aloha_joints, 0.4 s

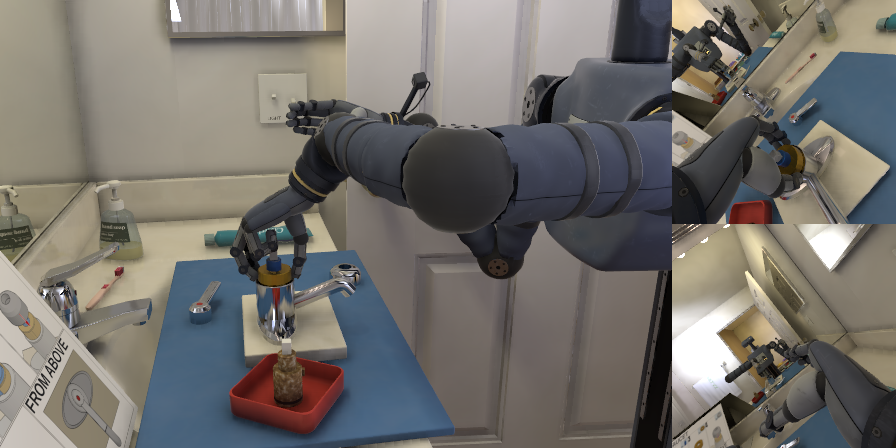R joints 6 14 19 141 43 -53 63, 494 -227 290, 62 78 -5, 75 -58 31, 96, tips 15 -12 123, 21 106 124, 4 106 125, -13 107 122, -28 104 102. L joints 93 26 -94 104 57 -74 75, 563 26 112, 0 0 -100, -99 15 0, 44, tips 20 -16 125, 24 -74 125, 5 -75 126, -10 -43 56, -22 -42 51. Torso joints 623. Base. Camera 493 870 453, -2 -95 -31, -100 3 -1
[1.626, 0.458, -1.647, 1.808, 0.991, -1.300, 1.300, 0.46, 0.020, -0.016, 0.125, 0.024, -0.074, 0.125, 0.005, -0.075, 0.126, -0.010, -0.043, 0.056, -0.022, -0.042, 0.051, 0.110, 0.249, 0.324, 2.458, 0.758, -0.924, 1.108, 1.00, 0.015, -0.012, 0.123, 0.021, 0.106, 0.124, 0.004, 0.106, 0.125, -0.013, 0.107, 0.122, -0.028, 0.104, 0.102, 0.623, 0.000, 0.000, 0.000]

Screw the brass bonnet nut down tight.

[1.629, 0.463, -1.644, 1.810, 0.995, -1.297, 1.290, 0.67, 0.017, -0.006, 0.125, 0.024, -0.086, 0.125, 0.006, -0.086, 0.126, -0.010, -0.041, 0.059, -0.022, -0.040, 0.054, 0.110, 0.249, 0.324, 2.459, 0.758, -0.924, 1.108, 1.00, 0.015, -0.012, 0.123, 0.021, 0.106, 0.124, 0.004, 0.106, 0.125, -0.013, 0.107, 0.122, -0.028, 0.104, 0.102, 0.623, 0.000, 0.000, 0.000]
